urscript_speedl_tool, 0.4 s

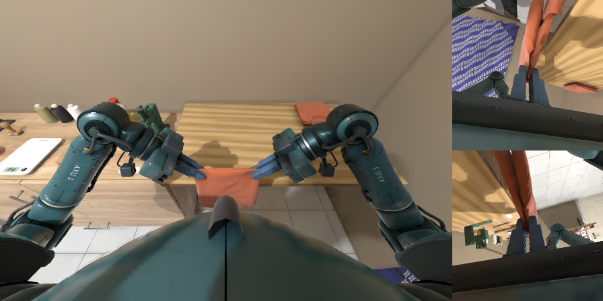R 75 320 208, -71 70 -5, 0 -7 -100, 7. L -66 317 205, 70 71 -4, -1 6 100, 7. Base. Head 0 49. Camera 1279, 0 75 66, 100 0 0

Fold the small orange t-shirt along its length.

speedl(in_tool([0.035, -0.003, 0.035, 0.00, 0.00, 0.00]), a=5) # right
rq_move(244) # right
speedl(in_tool([0.034, 0.001, 0.032, 0.01, 0.00, -0.01]), a=5) # left
rq_move(243) # left
set_base([0.000, 0.000, 0.000])
set_head([0.00, 0.00])
